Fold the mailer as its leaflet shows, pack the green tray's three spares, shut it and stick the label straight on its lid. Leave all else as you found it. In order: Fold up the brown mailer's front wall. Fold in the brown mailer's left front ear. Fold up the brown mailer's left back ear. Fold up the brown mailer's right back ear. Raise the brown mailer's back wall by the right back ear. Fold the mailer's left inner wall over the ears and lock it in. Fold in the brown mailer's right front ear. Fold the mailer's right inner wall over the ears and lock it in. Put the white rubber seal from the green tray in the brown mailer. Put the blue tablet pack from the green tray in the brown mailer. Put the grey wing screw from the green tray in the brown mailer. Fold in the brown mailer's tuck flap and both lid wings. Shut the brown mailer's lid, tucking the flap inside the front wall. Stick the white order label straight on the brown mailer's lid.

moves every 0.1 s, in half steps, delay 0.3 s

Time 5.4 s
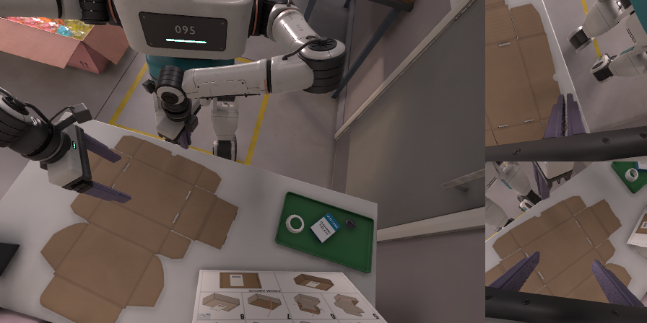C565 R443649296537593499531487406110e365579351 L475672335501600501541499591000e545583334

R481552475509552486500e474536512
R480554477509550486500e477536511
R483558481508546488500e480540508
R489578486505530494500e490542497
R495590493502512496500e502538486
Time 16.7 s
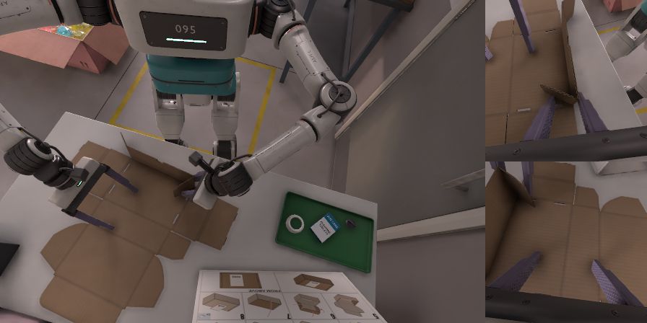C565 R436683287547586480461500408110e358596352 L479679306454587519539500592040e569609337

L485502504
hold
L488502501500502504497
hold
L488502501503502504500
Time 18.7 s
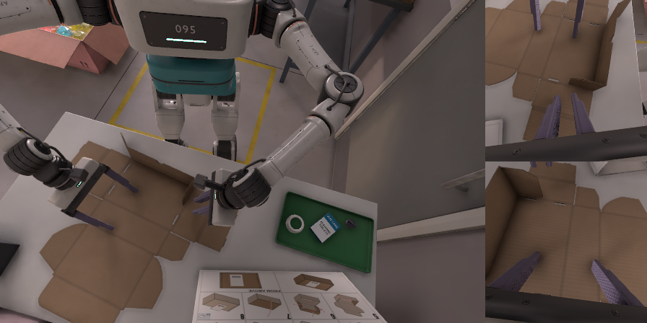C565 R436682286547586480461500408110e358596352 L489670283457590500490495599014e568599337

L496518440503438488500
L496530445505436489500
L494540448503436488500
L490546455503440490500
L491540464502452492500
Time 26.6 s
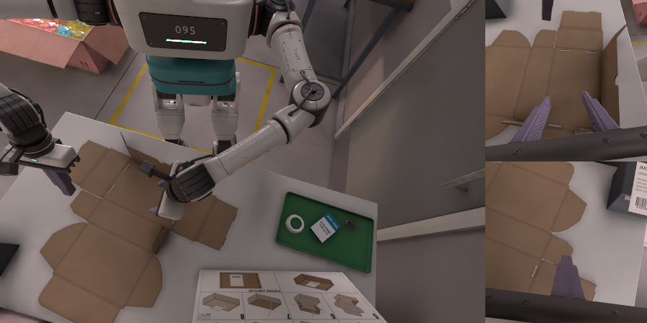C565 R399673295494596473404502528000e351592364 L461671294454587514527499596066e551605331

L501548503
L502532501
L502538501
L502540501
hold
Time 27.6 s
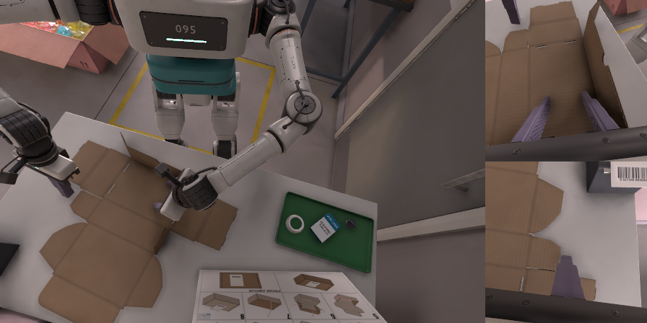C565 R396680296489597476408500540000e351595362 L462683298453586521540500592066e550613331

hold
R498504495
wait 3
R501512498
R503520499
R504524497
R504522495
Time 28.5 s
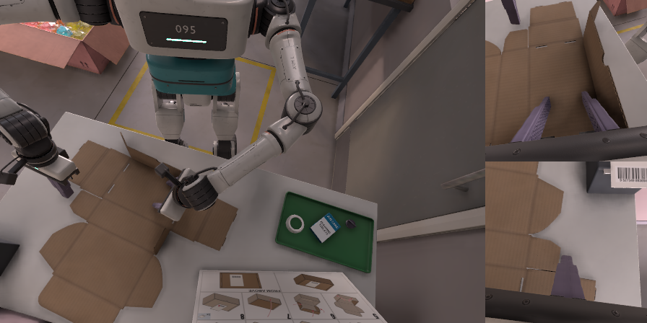C565 R396680295490596476408500540000e352596362 L462683298453586521540500592066e550613331

R508512493
R511506492
R511506492
R511504490
R511502490
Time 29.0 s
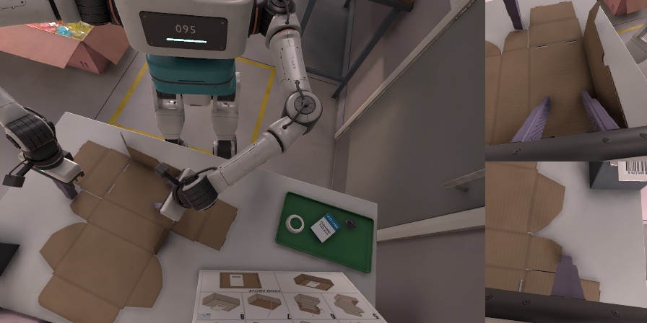C565 R397684295489597476408499540000e353596359 L462683298453586521540500592066e550613331

R511498490
R511492492
R513488491498498495500
R513484491
R516478490
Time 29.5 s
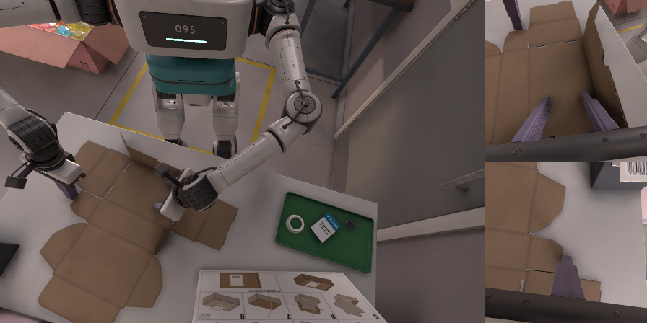C565 R398684295488597477408498540000e353596359 L462683298453586520540500592066e550613331

R519476489
R521474488
R524474487
R526476488
R527482486
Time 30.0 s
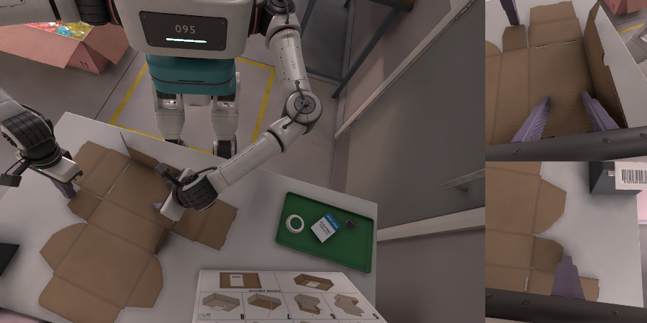C565 R399678294488597477408498540000e354594359 L462683298453586520540500592066e550613331

R529488485
R532496484
R532502484
R528504483e519490480
R530502483e522488477
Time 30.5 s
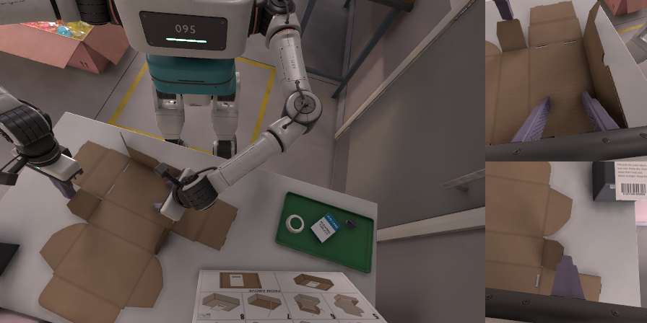C565 R404671292489596476408499540000e357591356 L462683298453586520540500592066e550613331

R537502482
R544504479
R546514478
R544522477
R539534479
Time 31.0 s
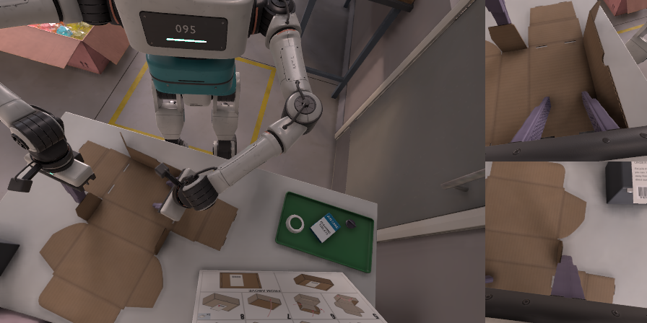C565 R413671288490597476408500539000e364589348 L462683298453586520540500592066e550613331

R533542483
R522548486
R511546490
R505530494
hold
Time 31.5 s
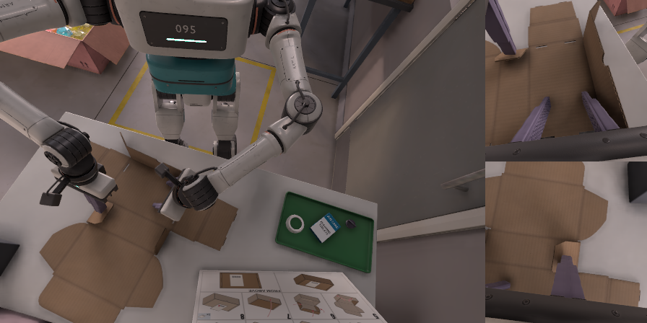C565 R425680284490597476408500539000e372593340 L462683298453586520540500592066e550613331

hold
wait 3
R499510497
R496494500506500496500
R490472506514500494500e490484511
R481442511520500490500e485474517
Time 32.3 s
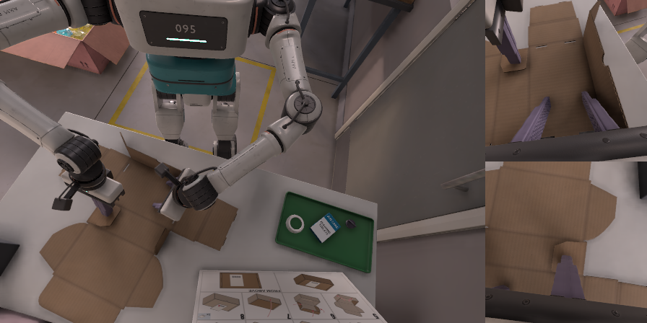C565 R425682283490597476408500539000e373594339 L462683298453586520540500592066e550613331

R472422513526500488540
R459424502530500488540
R452442493528498489540
R469488491517500493540
R488532497505500498523
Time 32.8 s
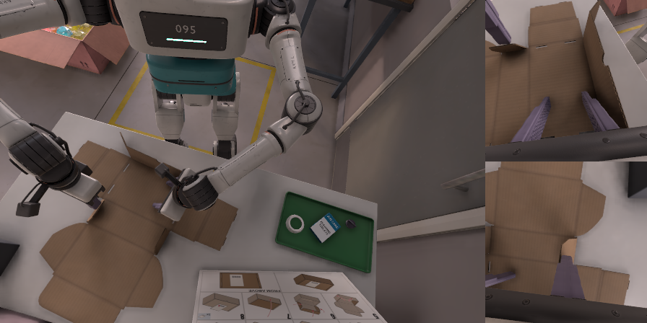C565 R417664286500600498408501539017e369589343 L462683298453586520540500592066e550613331

R498550499502500501500
R499550497502500501460
R499542497500500500460
R499530497500500500460
R499516497
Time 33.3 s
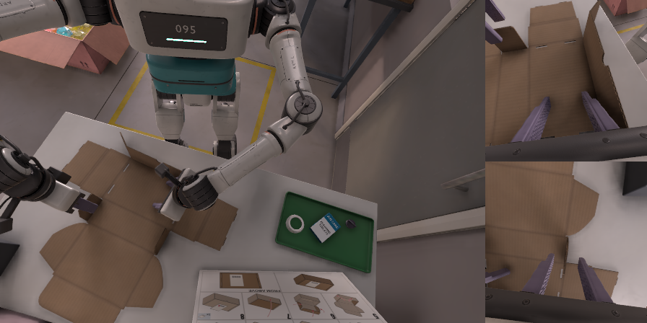C565 R415670286502600503408500539050e369592342 L462683298453586520540500592066e550613331

hold
hold
hold
R499504497500500500467
hold
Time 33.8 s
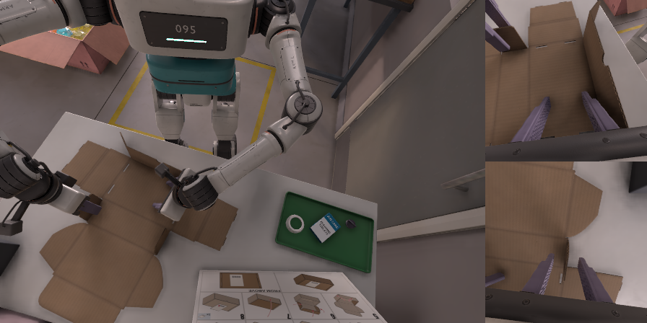C565 R415674286502600503408500539042e369594342 L462683298453586520540500592066e550613331

hold
hold
R498504495500500500497
hold
R496504494500500500497
hold
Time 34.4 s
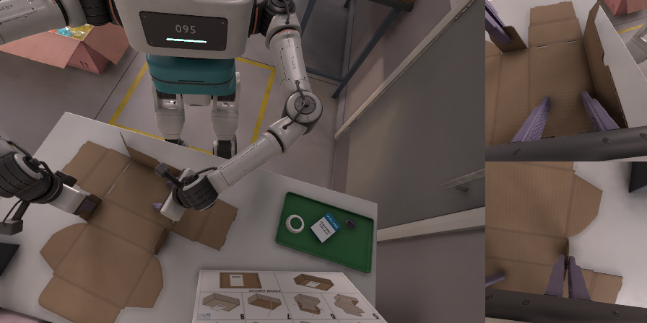C565 R415674286502600503408501539003e369594342 L462683298453586520540500592066e550613331

R498500499496500503500
R502496505490500506507
R506490516482500509500
R508488526480500510500
R512488530480500508500
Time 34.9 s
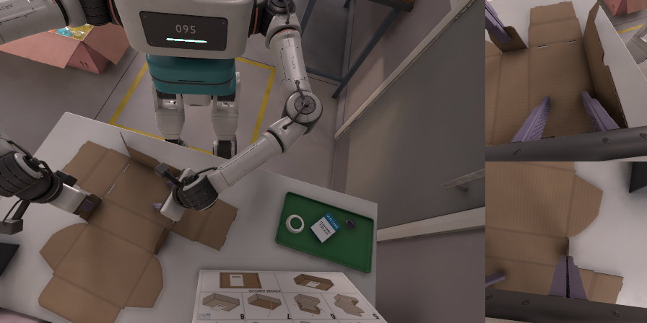C565 R415674286501600500408501539002e368593343 L462683298453586520540500592066e550613331

R516490532482498509500
R519496534482498509500e496486509
R520502536480498508507e499486506
R519510538481496507500
R518516536483496507500
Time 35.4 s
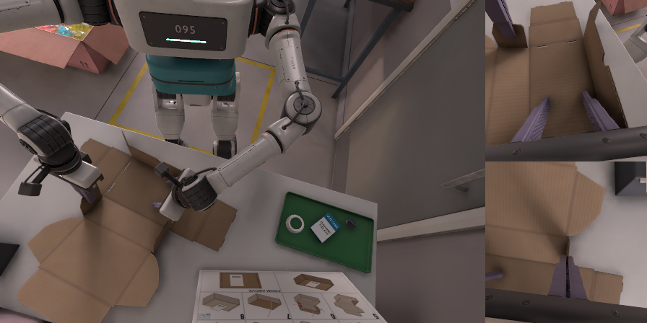C565 R417671292489597477409500540003e363589349 L462683298453586522542500591066e550613331

R517524533482498509500
R517530533482498509500
R515536529482496509500
R513540524483496507500
R510548516492496507500
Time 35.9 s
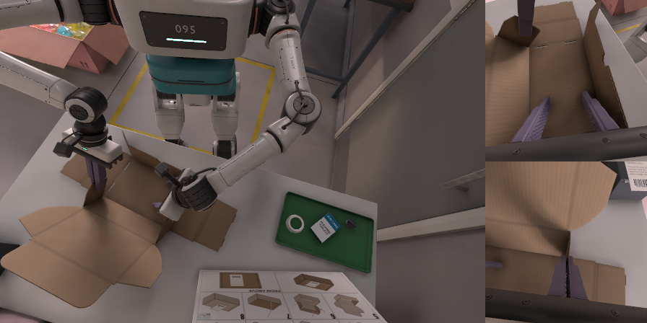C565 R421673301479586453409500541003e366589346 L462683298453586521542500591066e550613331

R507554508504496506500e528522474
R503556499e517520484
R501552494507498499500e509522491
R497540492518498495507e493508505
R496542494531500491500
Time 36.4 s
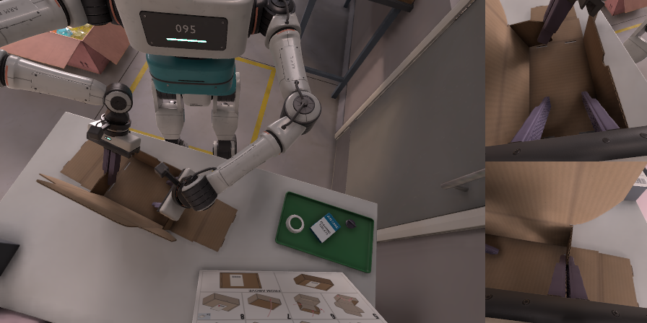C565 R423681306475580445408498540004e373594339 L462683298453586521542500591066e550613331

R496542494537500487500
R496542494535498488500
R496540494523498493500
hold
hold
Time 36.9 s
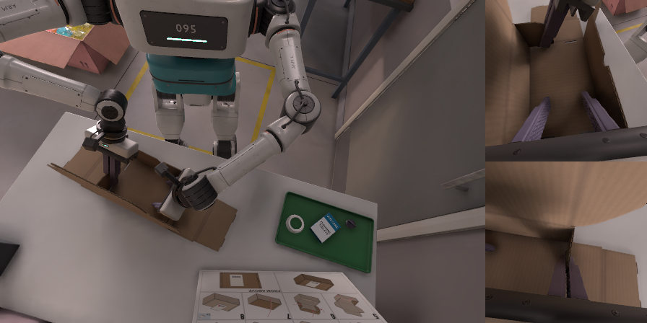C565 R423683305481590460408499540004e368592344 L462683298453586521541500591066e550614331

R496538494505498498490 L502514501500496496500
L506484501500492496460
L525444494503476490460
L545410480504458487460
L562408472507446481500
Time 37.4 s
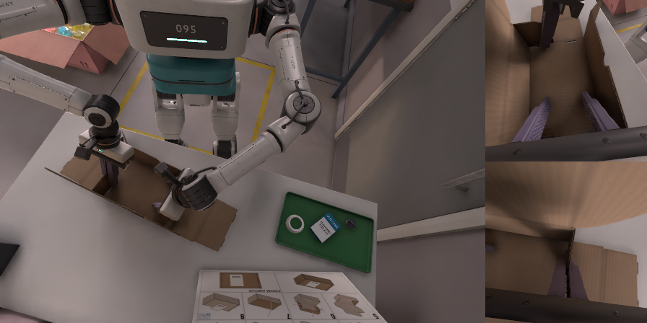C565 R423683305483592464408499539004e367592344 L462682299454586521540499591066e551612331

R495538496505498503500 L572420466510440478460
L582446455510438478460e528430520
L590472443510436478474e517450515
L597496432511436477500e505474507
L599516428511436477500e495484502
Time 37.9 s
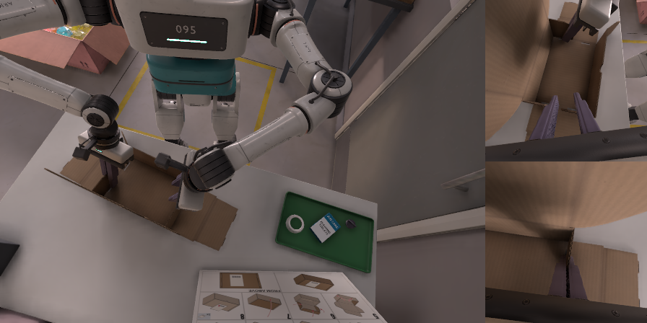C565 R423683305484592464409499541002e367592344 L478660293462592505495492600021e563592336

L593534432510436478500
L585548439509438478500
L571576454510438476500
L555596469510440476500
L538588481507450481500
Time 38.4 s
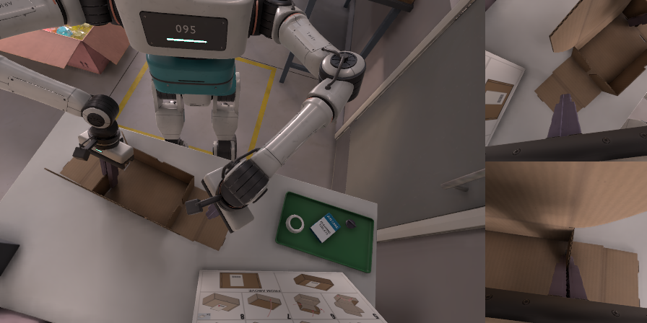C565 R423683305484592464409499541002e367592344 L504662276482598497436490576000e561589336

L526566488504464487500
L512536493503482493500
L503514495
hold
hold
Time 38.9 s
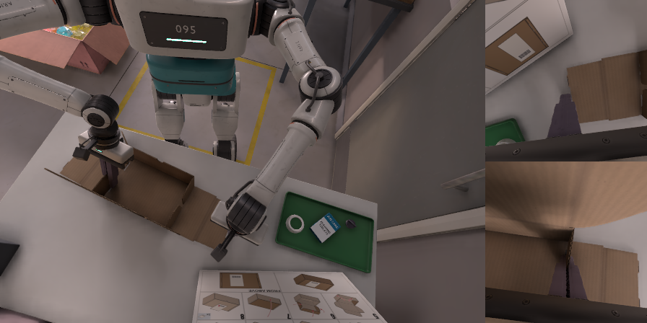C565 R423683305484592464409499541002e367592344 L517681271499600500408500540000e554597333

L498504495500500500500
hold
L498510495
L494520495500502500500
L491526496500504500500
L493522497
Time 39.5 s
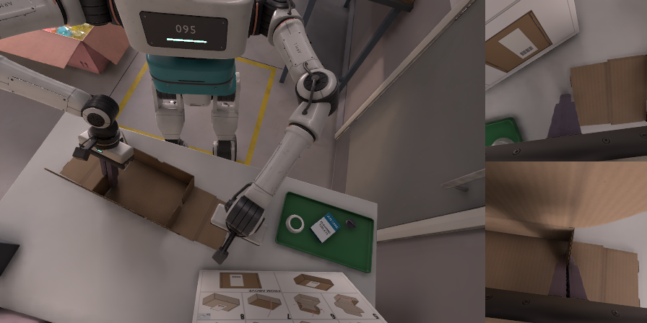C565 R423683305484592464409499541002e367592344 L517681270500600500408500539000e554597332

L491514500
L488508503
L485502504
L488492501
L494492499
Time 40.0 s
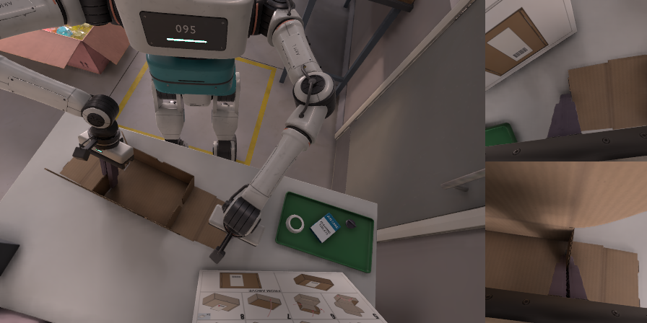C565 R423683305484592464409499541002e367592344 L515685271500600499409501541000e553598332

L503502495
L505512494
L501518494
R495538496 L497516496
hold
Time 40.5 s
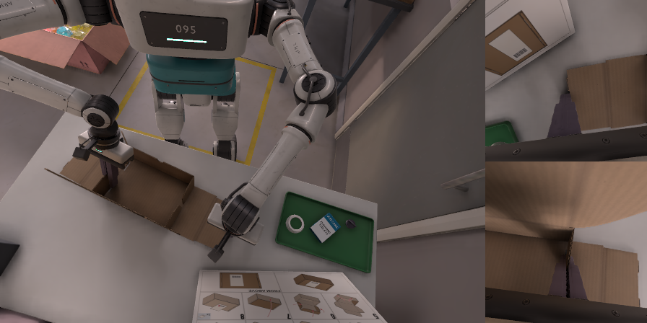C565 R423683305484592464409499541002e367592344 L515684271500600499409500541000e553598332

hold
L490508502
L485506504
L485498504
L486488502
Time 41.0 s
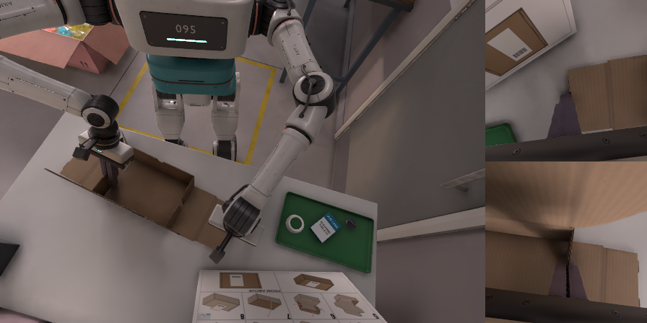C565 R423683305484592464409499541002e367592344 L515685271500600499409500541000e553598332

L484480501
L483478503
L480476504
L478476505
L475478506
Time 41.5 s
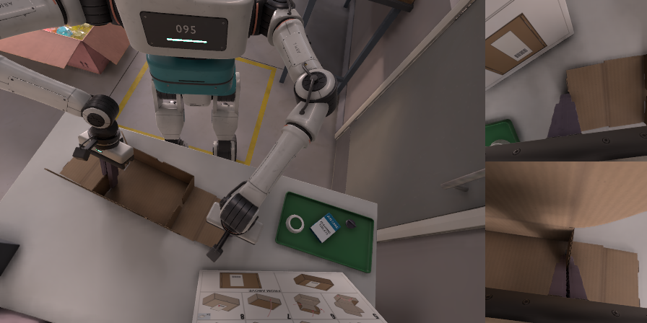C565 R423683305484592464409499541002e367592344 L514680271501600499409501540000e553596332

L472484507
L470494508506500510500
L466500510510500520500
L463500513512500539500
L455496516514500558500
